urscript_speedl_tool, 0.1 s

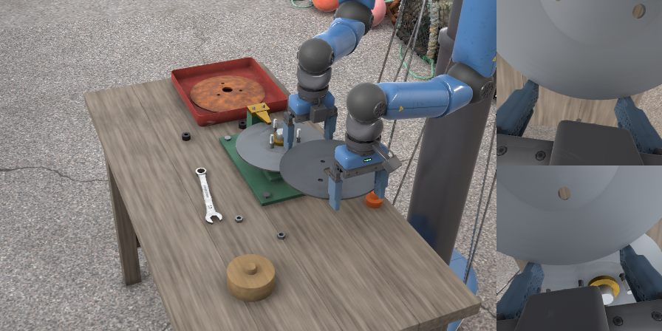R 146 842 1272, -1 100 3, -93 1 -36, 94. L 231 837 1052, 2 100 -2, 93 -1 36, 94. Base. Camera 994, 0 58 81, 100 -1 0

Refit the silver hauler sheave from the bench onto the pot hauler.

speedl(in_tool([-0.184, 0.020, -0.058, 0.00, 0.00, 0.00]), a=5) # right
rq_move(0) # right
speedl(in_tool([0.185, -0.018, -0.068, 0.00, 0.00, 0.00]), a=5) # left
rq_move(0) # left
set_base([0.000, 0.000, 0.00])
